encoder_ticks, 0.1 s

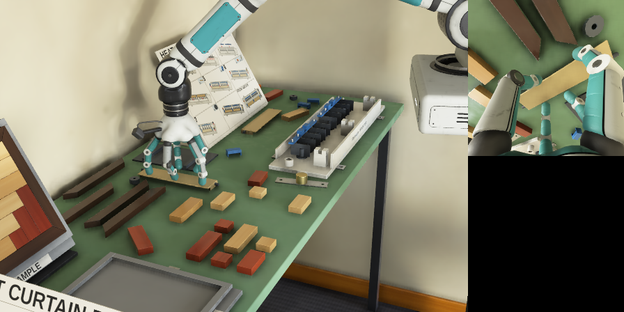R joints -5 60 74 0 46 110, 701 56 40, 0 0 -100, -26 -96 0, 58, tips 0 -24 147, 73 -24 147, 26 35 149, -25 34 149, -73 -24 147. Torso joints 741. Base. Camera 284 1420 688, 19 -90 -40, -98 -19 -3
1991,2735,2890,2046,2567,3304,58,0,-24,147,73,-24,147,26,35,149,-25,34,149,-73,-24,147,741,0,0,2048

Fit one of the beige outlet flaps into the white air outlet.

1992,2747,2884,2046,2561,3303,64,0,-24,147,73,-24,147,29,39,149,-28,38,149,-73,-24,147,741,0,0,2048
